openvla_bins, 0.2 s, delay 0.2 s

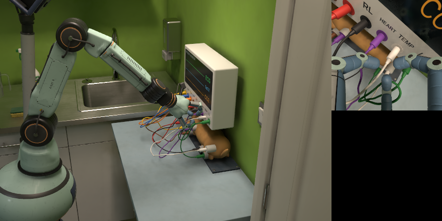R 123 27 1523, 67 41 63, 49 40 -78, 27, tips 0 -21 132, 17 10 133, -20 11 133. Camera 887, -1 -90 -43

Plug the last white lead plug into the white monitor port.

114 114 131 128 119 131 109 128 117 134 142 136 136 114 136 137
